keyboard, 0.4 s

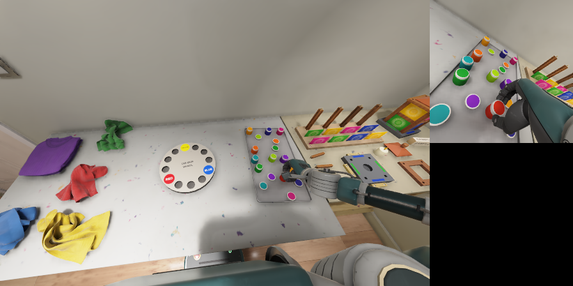R 326 605 282, -3 100 6, 16 -5 99, 29, tips 15 25 124, 24 70 125, 6 69 124, -10 43 56, -22 42 51. Base. Camera 654, 0 79 61, 100 0 0

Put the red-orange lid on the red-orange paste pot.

> z2 thumb -2 -19 5 index 3 12 3 middle 0 9 3
